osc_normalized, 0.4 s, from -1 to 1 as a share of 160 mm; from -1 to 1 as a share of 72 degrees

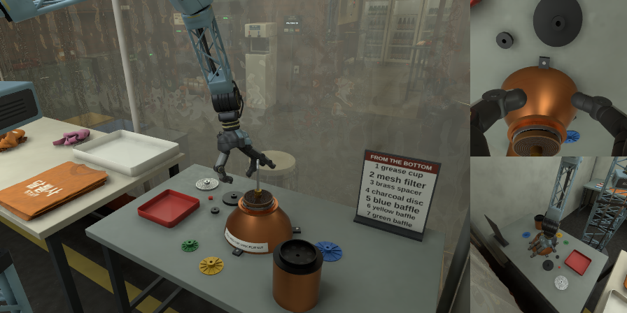R 599 -454 138, -12 -16 -98, 69 -72 3, 56, tips 0 -40 164, 30 123 159, 0 39 167, -30 125 157. Camera -402 -689 693, 88 22 -42, 22 -97 -3

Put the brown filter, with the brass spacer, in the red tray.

[-0.315, -0.199, 0.397, -0.083, 0.100, -0.006, -0.17, 0.000, -0.086, 0.036, 0.000, 0.010, -0.009, 0.000, 0.084, 0.034, 0.000, 0.000, 0.000]
